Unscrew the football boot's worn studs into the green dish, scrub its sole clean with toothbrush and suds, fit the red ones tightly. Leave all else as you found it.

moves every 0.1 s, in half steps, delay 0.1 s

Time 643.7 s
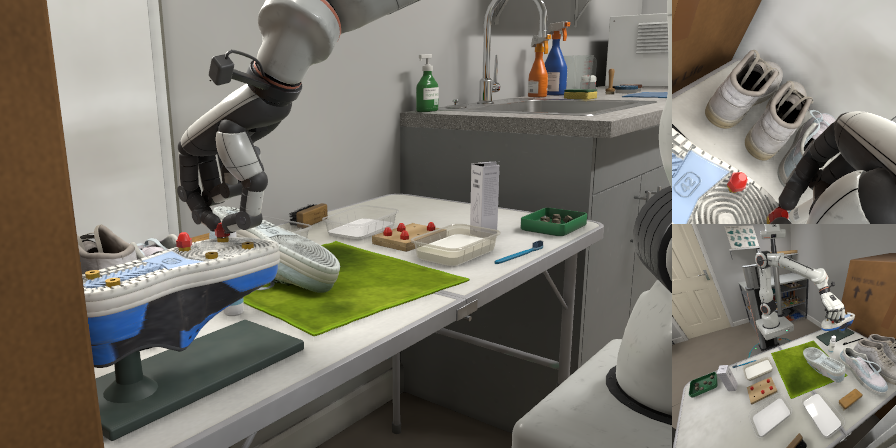C514 R464550452500600500426500567001t525550655i526582657m509564589r486561580l468559573e592460420

R506500499501586498500
R504500498501594498500
R504500498501596498500
R504500498501594498500
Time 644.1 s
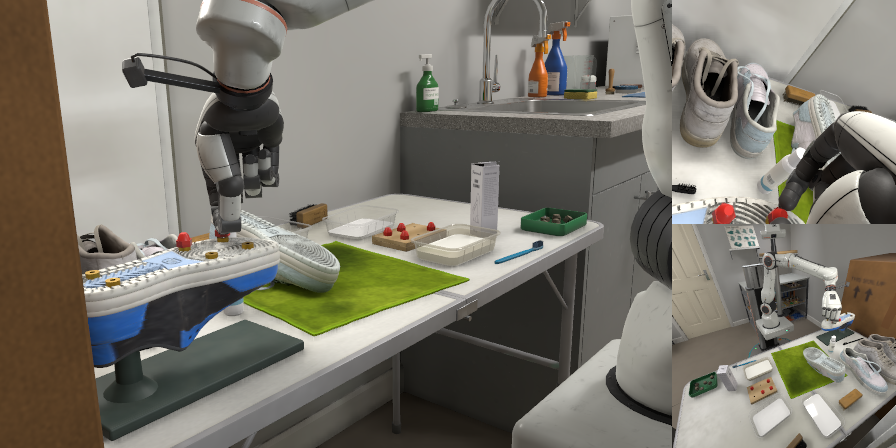C514 R465550452499600500482499598001t525550655i526582657m509564589r486561580l468559573e580462420

R502500497499588497500
R502500497499574497500
R502496497499542497500
R503494499499514497500
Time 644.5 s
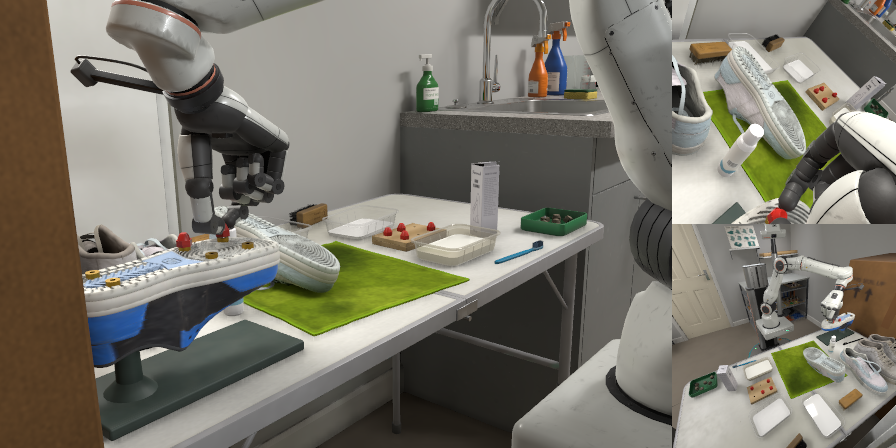C514 R465551452499600501541500591001t524550655i526581657m509564589r486561580l468559573e560469419

hold
R503492499
hold
hold
